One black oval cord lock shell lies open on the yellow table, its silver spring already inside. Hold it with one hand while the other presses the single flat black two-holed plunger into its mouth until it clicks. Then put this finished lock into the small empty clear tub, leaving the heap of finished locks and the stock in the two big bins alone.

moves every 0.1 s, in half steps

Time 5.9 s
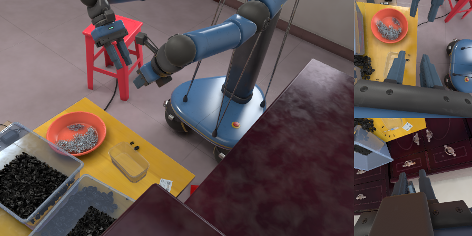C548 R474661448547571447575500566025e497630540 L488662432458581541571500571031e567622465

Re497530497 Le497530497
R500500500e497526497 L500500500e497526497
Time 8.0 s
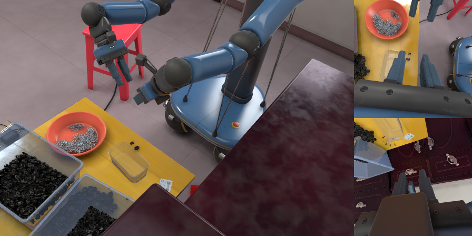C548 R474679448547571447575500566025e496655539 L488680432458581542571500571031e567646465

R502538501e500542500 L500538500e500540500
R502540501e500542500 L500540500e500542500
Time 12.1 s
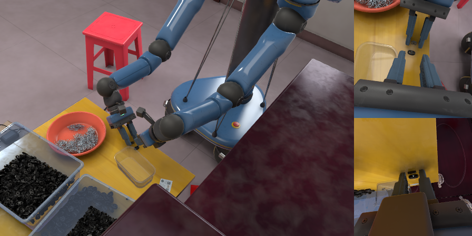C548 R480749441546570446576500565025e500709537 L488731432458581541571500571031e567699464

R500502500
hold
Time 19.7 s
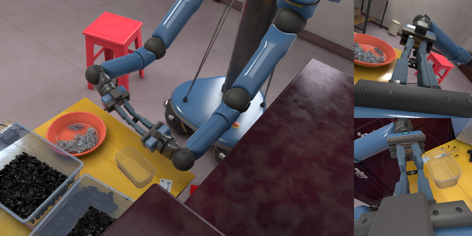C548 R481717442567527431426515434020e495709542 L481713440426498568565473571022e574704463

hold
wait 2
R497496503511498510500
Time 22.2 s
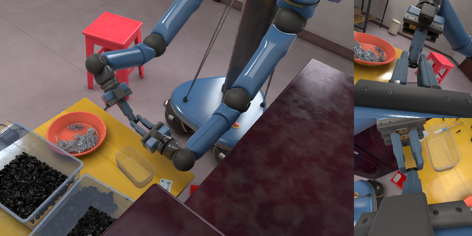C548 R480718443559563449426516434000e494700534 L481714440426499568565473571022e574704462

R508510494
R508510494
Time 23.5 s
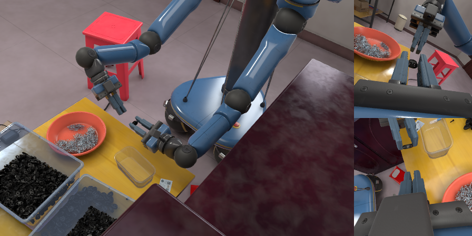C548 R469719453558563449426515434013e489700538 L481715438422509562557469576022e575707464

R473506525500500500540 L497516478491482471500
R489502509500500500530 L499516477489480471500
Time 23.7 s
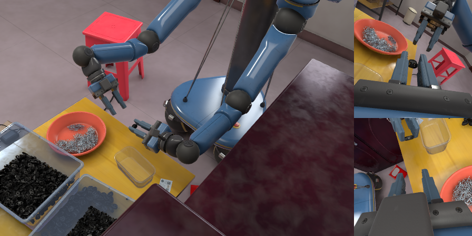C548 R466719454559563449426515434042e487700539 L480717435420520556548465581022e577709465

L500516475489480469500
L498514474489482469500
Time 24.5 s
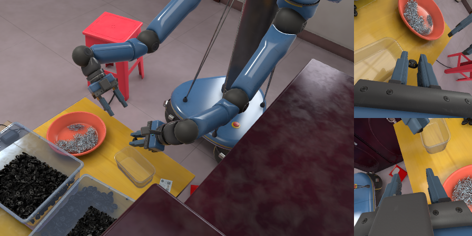C548 R466719454559563450426516434050e487699539 L481724424428563527504465593022e574709467

L504514476491482471500
L504512476491480471500
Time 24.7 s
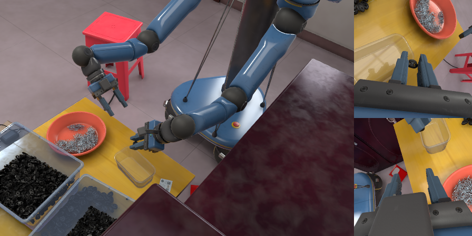C548 R466719454559563450426516434050e487699539 L481725422432570522497467594022e572707467

L504512476489480469500
L504514476489482469500
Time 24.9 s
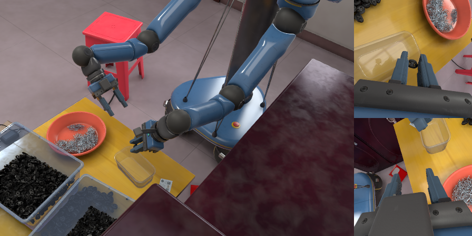C548 R466719454559563450426516434050e487699539 L482727419441580513483473595022e570705467

L506512477489482469500
L508512477489480469500
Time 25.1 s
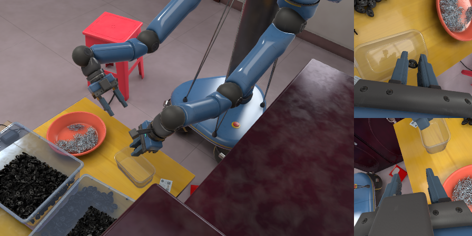C548 R466719454559563450426516434050e487699539 L483729416451587506473478594022e567702467

L506510477489480469500
L506510477489482469500
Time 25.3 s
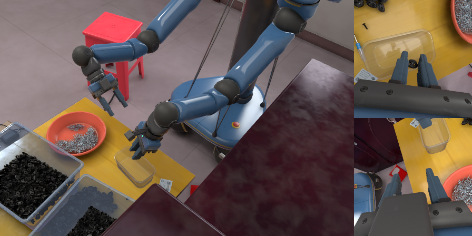C548 R466719454559563450426516434050e487699539 L483730414461592500464485592022e563698467

L505510479491482471500
L507508479492484474500
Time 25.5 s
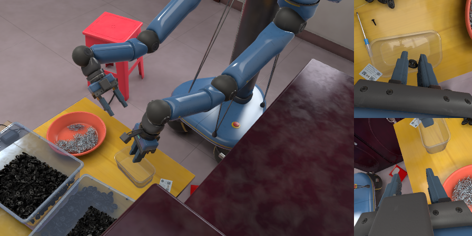C548 R466719454559563450426516434050e487699539 L484731412469595496458491590022e560693466

L506506483493486478500
L503502491494490485500
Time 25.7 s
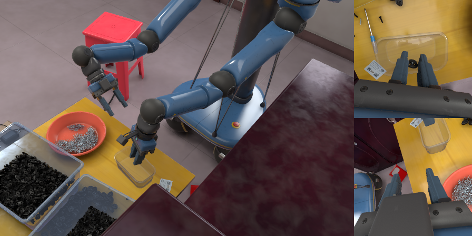C548 R466719454559563450426516434050e487699539 L485732410480597491452498588022e557688466

L501500496496496492500
L501500498
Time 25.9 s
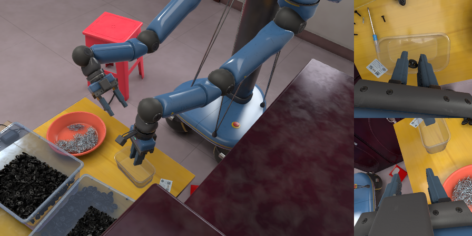C548 R466719454559563450426516434050e487699539 L485732409482598490451500587022e556686466

hold
hold
hold
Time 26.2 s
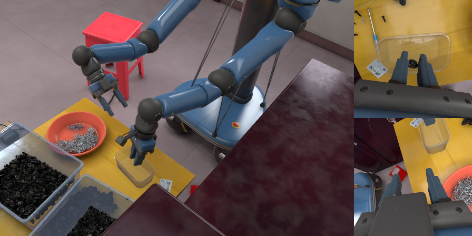C548 R466719454559563450426516434050e487699539 L485732409482598490451500587022e556686466

L500510500
L500526500
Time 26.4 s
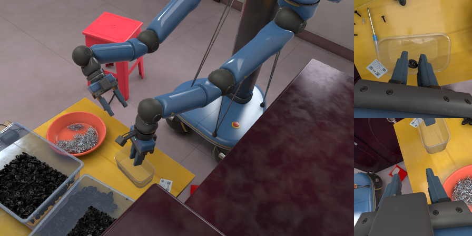C548 R466719454559563450426516434050e487699539 L485733409482598490451500587022e556686466

L502552501
L500570500
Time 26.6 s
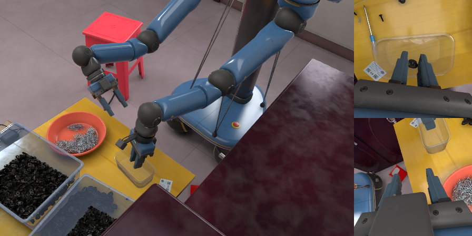C548 R466719454559563450426516434050e487699539 L485738409482598490451500587022e556687466

L500564500
L499544502
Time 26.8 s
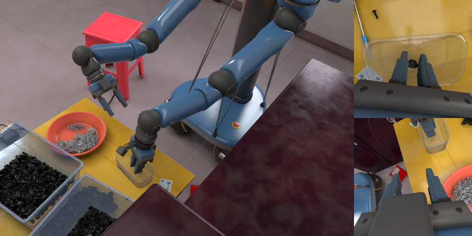C548 R466719454559563450426516434050e487699539 L485745409482598490451500587022e557688467

L499524502
L500510500
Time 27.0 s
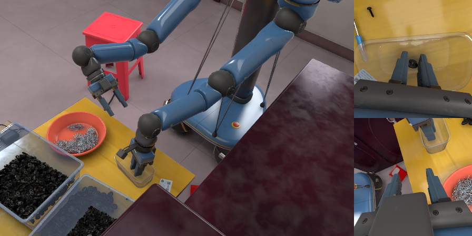C548 R466719454559563450426516434050e487699539 L485749409482598490451500587022e557688467

hold
R500500500
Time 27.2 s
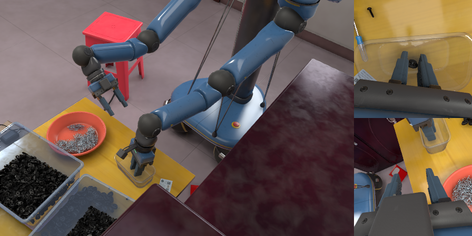C548 R466719455559563449426515434050e487699539 L485749409481598490451500587022e557688467

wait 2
R500500500 L500500500
hold
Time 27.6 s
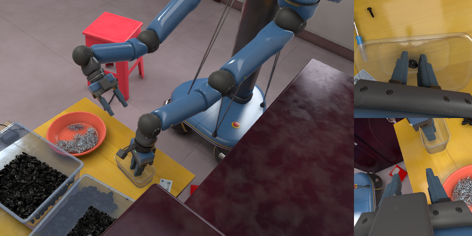C548 R466719455559563449426515434050e487699539 L485749409481598490451500587022e557688467

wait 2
L500500500500500500510
L500500500500500500504
hold
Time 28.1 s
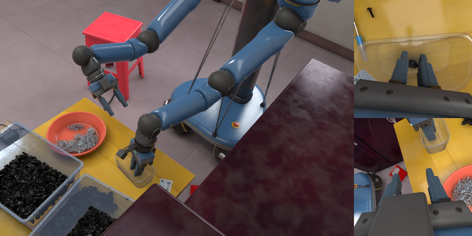C548 R466719455559563450426516434050e487699539 L485749409482598490451500587022e556688467

hold
hold
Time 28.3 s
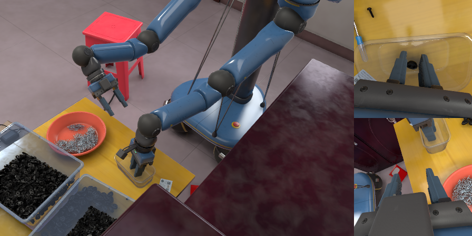C548 R466719455559563450426516434050e487699539 L485749409482598490451500587026e556688467

hold
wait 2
L502486501
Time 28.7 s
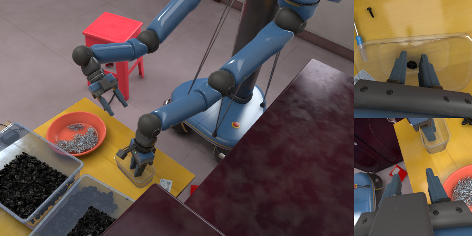C548 R466719455559563450426516434050e487699539 L485749409482598490451500587026e556688467

L502462501
L500438500
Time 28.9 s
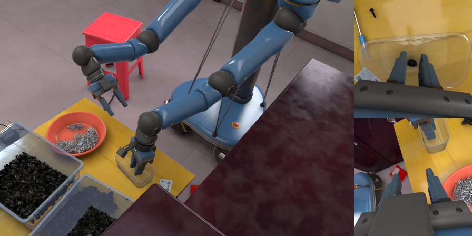C548 R466719454559563450426516434050e487699539 L485745409481598490451500587026e557689467

L500420500
L500422500500500500524
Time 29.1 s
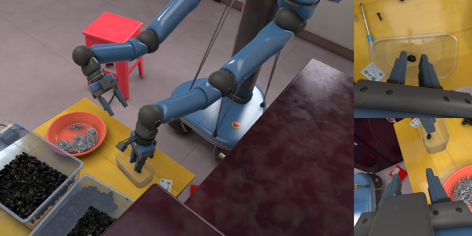C548 R466719455559563450426516434050e487699539 L485739409481598490451500587026e556688467

L500448500
L500476500
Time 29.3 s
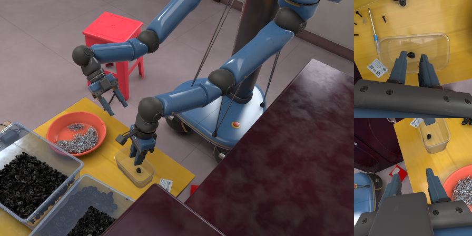C548 R466719455559563450426516434050e487699539 L485731409481598490451500587026e556686466

L500492500
hold
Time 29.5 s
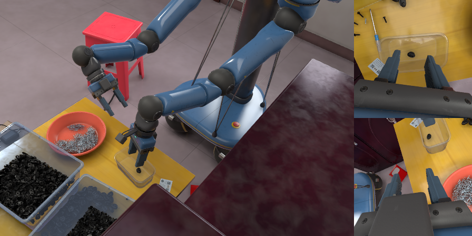C548 R466719455559563450426516434050e487699539 L485729409481598490451500587050e556686466

hold
hold
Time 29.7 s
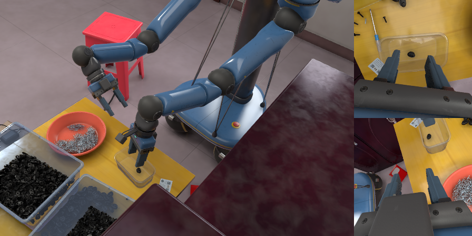C548 R466719455559563450426516434050e487699539 L485729409481598490451500587050e556686466

hold
hold
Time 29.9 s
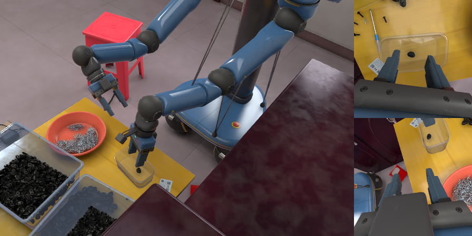C548 R466719455559563450426516434050e487699539 L485729409481598490451500587050e556686466

hold
hold
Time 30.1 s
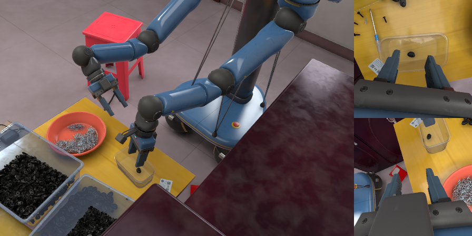C548 R466719455559563450426516434050e487699539 L485729409481598490451500587050e556686466

hold
hold
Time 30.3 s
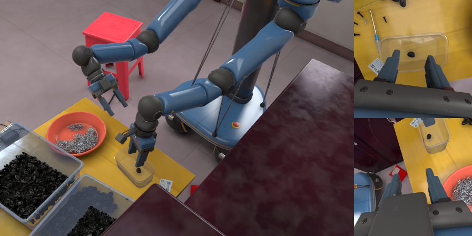C548 R466719455559563450426516434050e487699539 L485729409481598490451500587050e556686466

done
